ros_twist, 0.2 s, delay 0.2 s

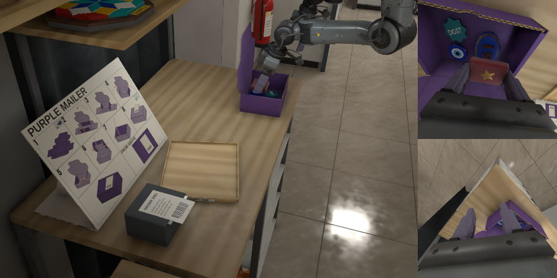R 322 -130 160, 21 2 -98, -82 54 -16, 50. L 376 109 91, 32 5 -95, -15 99 0, 69. Base. Camera 16 1374 771, 33 -74 -58, -91 -41 1

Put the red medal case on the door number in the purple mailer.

right_twist: {linear: {x: 0.000, y: 0.000, z: 0.000}, angular: {x: 0.00, y: 0.00, z: 0.00}}
right_gripper: {position: 0.050}
left_twist: {linear: {x: -0.001, y: 0.002, z: -0.097}, angular: {x: -0.01, y: 0.04, z: 0.00}}
left_gripper: {position: 0.065}
cmd_vel: {linear: {x: 0.000, y: 0.000}, angular: {z: 0.00}}
